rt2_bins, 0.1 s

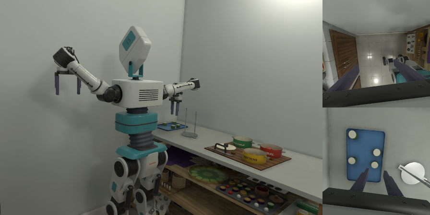R 246 -641 149, 0 0 -100, -99 12 0, 53. L 331 341 362, 0 0 -100, 0 -100 0, 128. Base. Camera -1136 1022 527, 68 -72 -15, -72 -69 6

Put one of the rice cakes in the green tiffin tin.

0 130 128 113 127 127 127 150 128 128 128 128 128 128 0 128 128 128
